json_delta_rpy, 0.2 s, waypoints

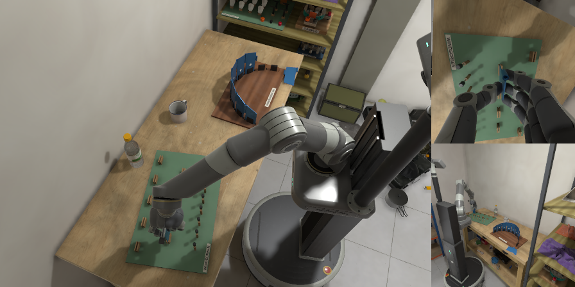R 605 308 145, 13 0 -99, 99 1 13, 0, tips 0 -11 175, 30 7 178, 0 9 177, -30 8 177. Base. Camera 361 697 1338, 9 -55 -83, -99 -15 0

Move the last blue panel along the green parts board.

{"arm": {"position": {"x": -47.6, "y": -58.9, "z": 46.4}, "thumb": {"thumb_x": 0.0, "thumb_y": 14.6, "thumb_z": -6.2}, "index": {"index_x": 0.0, "index_y": -8.2, "index_z": -2.8}, "middle": {"middle_x": 0.0, "middle_y": -7.1, "middle_z": -3.0}, "ring": {"ring_x": 0.0, "ring_y": -8.5, "ring_z": -3.8}}, "base": {"forward": 1.0, "left": 0.0, "turn_left": 0.0}}
